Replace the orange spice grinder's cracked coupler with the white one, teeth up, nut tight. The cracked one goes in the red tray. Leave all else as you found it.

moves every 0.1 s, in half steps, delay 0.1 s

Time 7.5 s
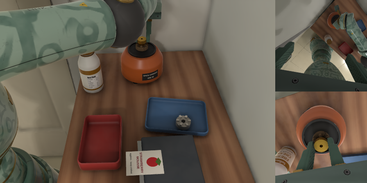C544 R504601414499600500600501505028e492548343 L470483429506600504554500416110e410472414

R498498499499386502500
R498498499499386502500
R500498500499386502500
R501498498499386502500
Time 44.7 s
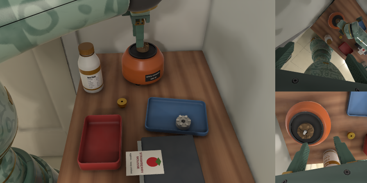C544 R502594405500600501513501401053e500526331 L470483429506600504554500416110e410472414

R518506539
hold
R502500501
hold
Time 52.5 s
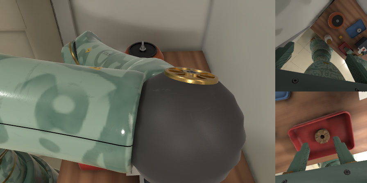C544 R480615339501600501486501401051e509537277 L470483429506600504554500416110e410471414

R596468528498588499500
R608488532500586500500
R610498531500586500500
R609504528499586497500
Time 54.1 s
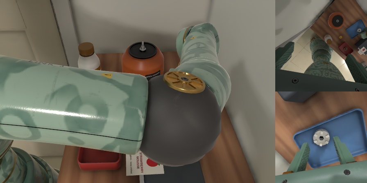C544 R532622353500600500405500530051e509547288 L470483429506600504554500416110e410471414

R498542504
R497546501
R500536500
R498520499
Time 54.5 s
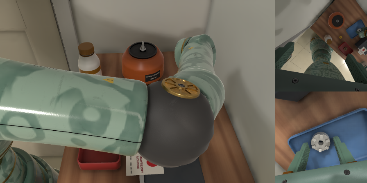C544 R532629354500600500405500530051e509551289 L470484429506600504554500416110e410472414

hold
hold
hold
R500500500500500500485
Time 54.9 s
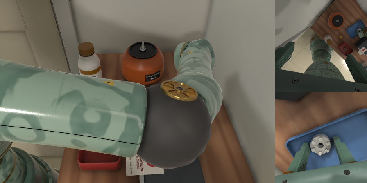C544 R532631354500600500405500530051e508552290 L470483429506600504554500416110e410471414

hold
hold
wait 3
R498490499
R500474500
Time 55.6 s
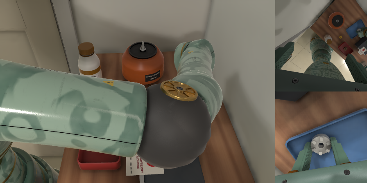C544 R532631354500600500405500530039e508552290 L470483429506600504554500416110e410471414

R496458507501504498500
R492444520498510499500
R482436538498514499500
R473434560500518500500
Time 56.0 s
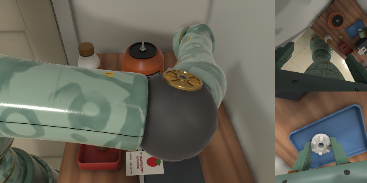C544 R531621357501600499406501534039e509548290 L470483428506600504554500416110e410471414

R465438574500520500500
R464442578500520500500
R463444580500518500500
R462444582500518500500
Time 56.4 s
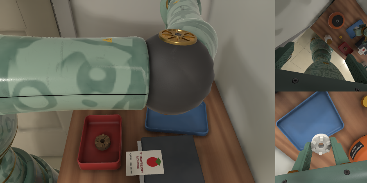C544 R524609372500600499412501547039e510543301 L470483429506600504554500416110e410471414

R462446582500520500500
R461450583501520498500
R459458587501518498500
R457468590500518500500
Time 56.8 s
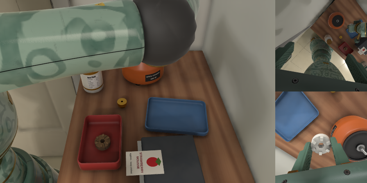C544 R515598390500600499419501559039e507538316 L470483429506600504554500416110e410471414

R458480589500518500500
R461492583503518499500
R468508565503514499500
R479524541500510500500
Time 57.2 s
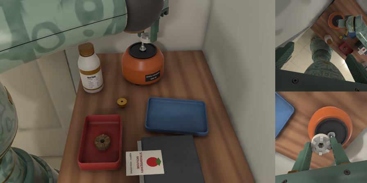C544 R507594408500600499428500569039e499536335 L470483429506600504554500416110e410471414

R489524521500506500500
R495514509
hold
R501498498501500498500
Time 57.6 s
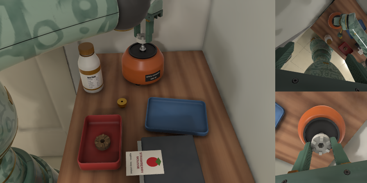C544 R505599412500600499430500572039e494539341 L470484429506600504554500416110e410471414

R501498498
hold
R498502499
R498506499
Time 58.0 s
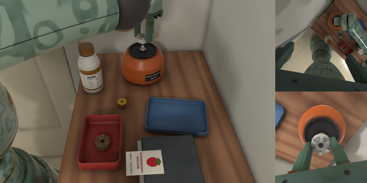C544 R505598412500600499430501572039e494539341 L470483429506600504554500416110e410471414

R498508499
R500508500
R500510500
R498510499
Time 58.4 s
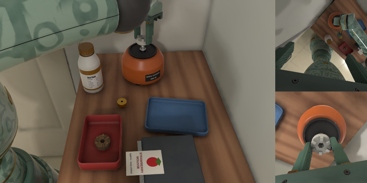C544 R505600412500600499431501572039e494540341 L470483429506600504554500416110e410471414

R498510499
R498510499
R498510499
R500508500
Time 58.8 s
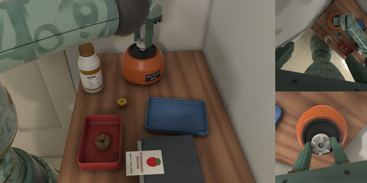C544 R505603412500600499430501572039e494541341 L470483429506600504554500416110e410471414

R500508500
R498508499
R498510499
R500510500
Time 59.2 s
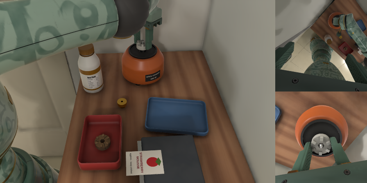C544 R505605412500600499430501572039e494542341 L470483429506600504554500416110e410471414

R500510500
R498508499
R498506499
R498506499
R498500499
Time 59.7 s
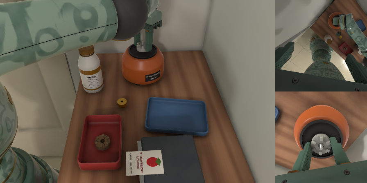C544 R505607412500600500431501572039e494543342 L470483428506600504554500416110e410471414

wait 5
R500500500500500500511
hold
hold
hold
hold
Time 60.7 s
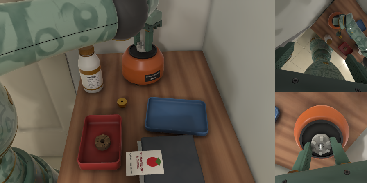C544 R505607412500600499431501572039e494543342 L470483429506600504554500416110e410471414

hold
R498498499
hold
R498486499
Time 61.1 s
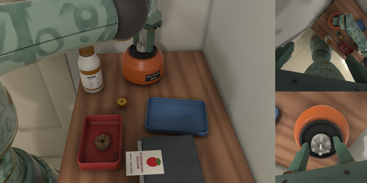C544 R505607412500600499430501572050e494543342 L470484429506600504554500416110e410471414

R500468500
R497452489500488500500
R489444474500470500500
R480454449500454500500
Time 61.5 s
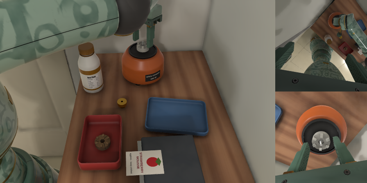C544 R504601412500600499428501570050e495540340 L470484429506600504554500416110e410471414

R469476425499444502500
R463502411499440502500
R462524408499438502500
R465542412499436502500
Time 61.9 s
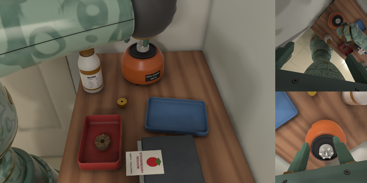C544 R499595398501600500408501538050e504535326 L470483429506600504554500416110e410471414

R466556419498436504500
R469568430498438504500
R473576440499440502500
R478576452500444500500
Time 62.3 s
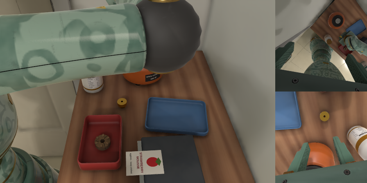C544 R492606381501600500400501493050e508539312 L470483429506600504554500416110e410471414

R483568464500452500500
R490550477499466502500
hold
R499504497
